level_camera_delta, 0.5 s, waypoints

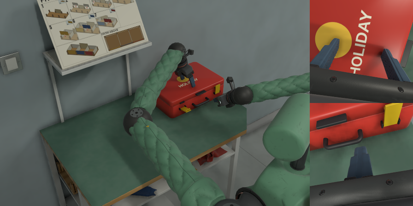R 272 1106 1563, -46 57 68, 83 0 56, 0. L 135 1058 1669, 28 94 19, 56 0 -83, 80. Camera 1978, -2 58 81, 100 3 0

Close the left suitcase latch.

R422523437500500500503 L503520502499500500501
